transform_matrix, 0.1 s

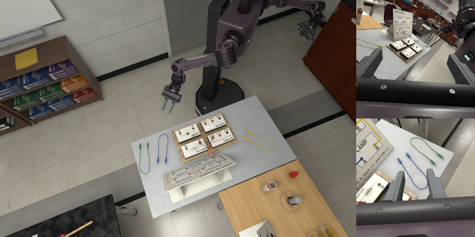R -94 -695 306, 0 -78 -63, -100 0 0, 36. L 397 100 394, -21 -97 -7, -89 16 42, 110. Base. Camera 361 -1115 1437, -29 32 -90, 85 53 -8
right matrix: -0.005 -1.000 0.000 -0.094 -0.630 0.003 -0.776 -0.695 0.776 -0.004 -0.631 0.306; gripper: 0.036
left matrix: 0.401 -0.890 -0.215 0.397 -0.156 0.165 -0.974 0.100 0.903 0.424 -0.073 0.394; gripper: 0.110
base: 0.000 0.000 0.000

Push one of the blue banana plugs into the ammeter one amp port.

right matrix: 0.001 -1.000 -0.007 -0.086 -0.628 0.004 -0.778 -0.693 0.778 0.005 -0.628 0.309
left matrix: 0.408 -0.887 -0.215 0.406 -0.154 0.165 -0.974 0.104 0.900 0.431 -0.069 0.390
base: -0.007 -0.003 -0.023
